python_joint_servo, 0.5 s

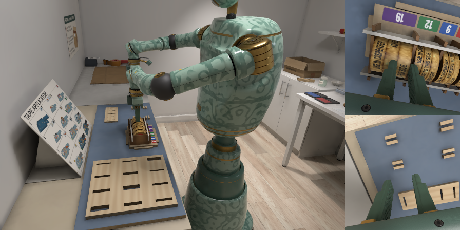R joints 65 66 -67 106 112 -109 71, 430 -364 175, -1 -1 -100, -4 100 -1, 30. L joints 74 -3 -91 73 101 -102 112, 429 -75 101, 0 1 -100, -4 100 1, 19. Torso joints 381. Base. Camera 448 948 602, -17 -89 -43, -99 17 4
right.servo_j([1.131, 1.156, -1.163, 1.857, 1.963, -1.901, 1.232])
right.gripper.move(0.030)
left.servo_j([1.294, -0.054, -1.596, 1.282, 1.768, -1.777, 1.955])
left.gripper.move(0.019)
torso.move(0.381)
base.move(0.000, 0.000, 0.000)

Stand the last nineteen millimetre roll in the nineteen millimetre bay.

right.servo_j([1.132, 1.156, -1.163, 1.858, 1.963, -1.901, 1.233])
left.servo_j([1.308, -0.039, -1.595, 1.313, 1.786, -1.790, 1.975])
left.gripper.move(0.050)
